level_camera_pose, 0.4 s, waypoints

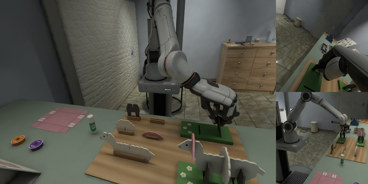R 291 360 451, 19 98 -4, 93 -20 -31, 0, tips 22 57 176, 34 76 178, 9 76 177, -14 60 80, -31 59 72. Base. Camera 442, -3 43 90, 100 7 0
R573590363519598496593480469000t500500500i500500500m500500500r500500500l500500500 B500500500

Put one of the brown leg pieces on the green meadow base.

R575590362507600500595494468000t503525490i497488495m499488494l501500500
